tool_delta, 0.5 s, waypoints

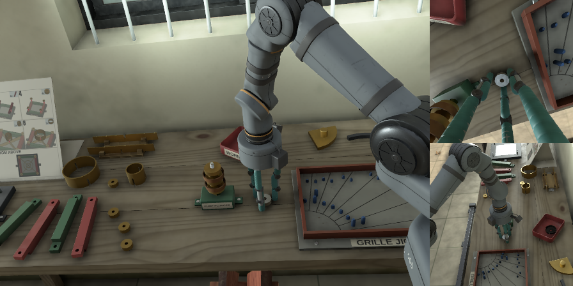R 20 790 785, -1 100 0, 98 1 21, 40. Camera 1626, -8 60 79, 99 13 0

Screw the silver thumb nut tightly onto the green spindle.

R500500500500500500485
